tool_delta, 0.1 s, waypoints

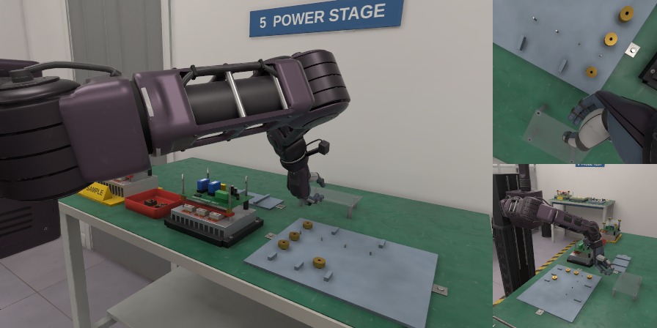R 191 252 758, 71 36 61, -27 93 -23, 17, tips 13 24 104, 20 54 105, 5 54 105, -8 34 55, -18 33 50. Base. Camera 324, 1 24 97, 100 -2 0

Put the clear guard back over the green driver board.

R496513512500501501499t500500500i500500500m500500500r500501499l501500499 B500501500
